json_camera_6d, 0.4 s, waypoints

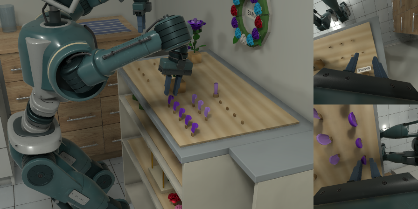R 52 -47 1516, -16 90 40, -93 -1 -36, 23. L -67 -340 1862, 3 89 45, 19 -44 88, 41. Base. Camera 713, -2 -89 -45
{"right": {"position": [0.052, -0.047, 1.516], "rotation": [0.322, 0.427, -0.845, -0.933, -0.009, -0.360], "gripper": 0.023}, "left": {"position": [-0.067, -0.340, 1.862], "rotation": [-0.982, -0.061, 0.181, 0.189, -0.443, 0.876], "gripper": 0.041}, "base": [0.000, 0.000, 0.000]}

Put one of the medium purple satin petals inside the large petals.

{"right": {"position": [0.055, -0.034, 1.525], "rotation": [0.322, 0.420, -0.849, -0.933, -0.011, -0.360], "gripper": 0.023}, "left": {"position": [-0.067, -0.340, 1.861], "rotation": [-0.982, -0.062, 0.181, 0.189, -0.444, 0.876], "gripper": 0.041}, "base": [0.000, 0.000, 0.000]}
